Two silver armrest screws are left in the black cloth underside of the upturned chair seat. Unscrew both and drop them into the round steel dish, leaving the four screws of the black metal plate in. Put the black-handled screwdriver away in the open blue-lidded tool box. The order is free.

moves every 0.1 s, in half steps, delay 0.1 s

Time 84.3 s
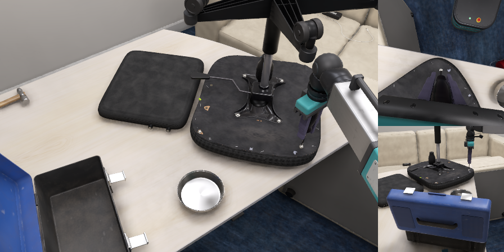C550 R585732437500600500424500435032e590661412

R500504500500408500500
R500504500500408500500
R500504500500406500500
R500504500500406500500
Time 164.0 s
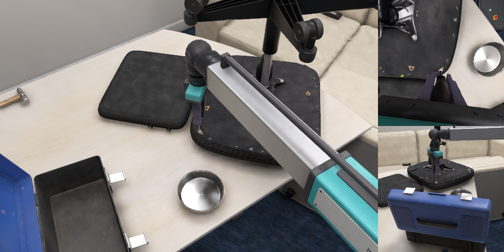C550 R501733455500600500477500403032e514662434

R500506500500406500500
R500506500500408500500
R500506500500408500500
R500506500500408500500
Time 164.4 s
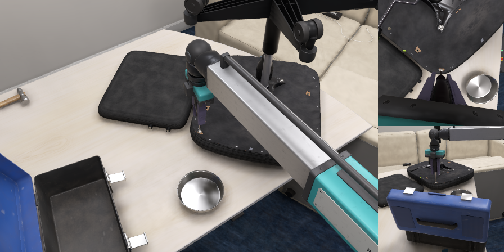C550 R501733455500600500541500409032e514662434

R500506500500406500500
R500506500500406500500
R500506500500408500500
R500506500500408500500
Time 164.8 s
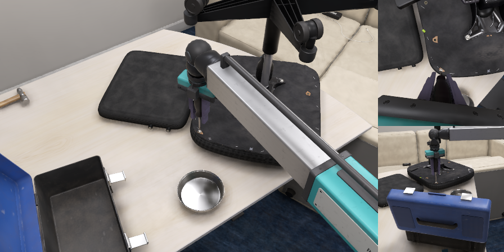C550 R501733455500600500589500453032e514662434

R500506500500406500500
R500506500500410500500
R500502500500438500500
R500498500
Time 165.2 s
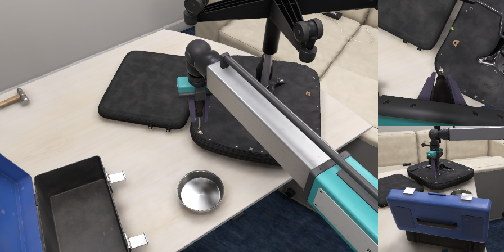C550 R501733455500600500599500517032e514662434

R500496500500522500500
R500496500500564500500
R500498500500586500500
R500500500500590500500
